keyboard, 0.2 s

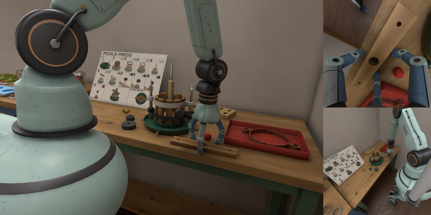R 151 350 650, -1 100 0, 39 0 92, 74, tips 0 -45 147, 39 23 146, -39 22 147. Base. Camera 366, 1 32 95, 100 -2 0

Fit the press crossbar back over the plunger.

> d1 x2 thumb 0 3 0 index -3 -2 0 middle 2 -2 0
